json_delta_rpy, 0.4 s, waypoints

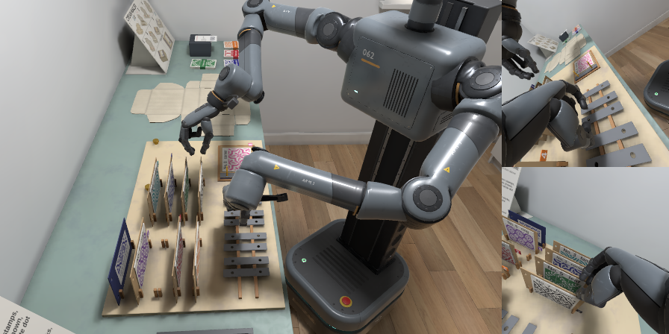R 530 -278 170, 16 23 -96, 83 -56 0, 14, tips 17 31 124, 25 62 124, 6 62 124, -13 40 66. L 525 -73 76, 0 -1 -100, 40 92 -1, 13, tips 17 -26 108, 26 -66 109, 6 -44 75, -13 -40 67. Base. Camera 924 459 814, -48 -59 -65, -80 60 3

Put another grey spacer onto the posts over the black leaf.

{"right": {"position": {"x": -4.8, "y": 3.6, "z": -48.5}, "rotation": {"roll": 0.1, "pitch": 0.0, "yaw": 0.0}, "grip": 0.09, "thumb": {"thumb_x": 0.0, "thumb_y": 4.0, "thumb_z": 0.0}, "index": {"index_x": 0.0, "index_y": -3.0, "index_z": 0.0}, "middle": {"middle_x": 0.0, "middle_y": -3.5, "middle_z": 0.0}, "ring": {"ring_x": -0.1, "ring_y": 0.1, "ring_z": -0.1}}, "left": {"position": {"x": 54.5, "y": 87.5, "z": -7.0}, "rotation": {"roll": 0.3, "pitch": 0.3, "yaw": -0.4}, "thumb": {"thumb_x": 0.1, "thumb_y": -0.5, "thumb_z": 0.0}, "index": {"index_x": -0.5, "index_y": -0.1, "index_z": -0.1}, "middle": {"middle_x": 0.0, "middle_y": 0.0, "middle_z": 0.1}, "ring": {"ring_x": -0.1, "ring_y": -0.1, "ring_z": -0.3}}}
